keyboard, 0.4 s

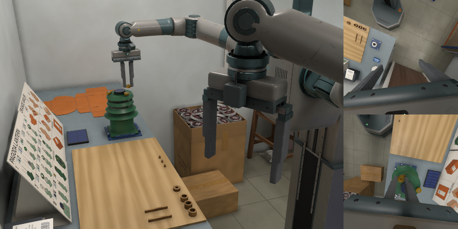R -220 504 1638, 0 100 0, -94 0 -33, 23. L 121 331 577, 0 100 0, 75 0 -66, 128. Base. Camera 770, -1 38 93, 100 2 0

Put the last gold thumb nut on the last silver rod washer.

R> a29 f2 w60 q15 x23
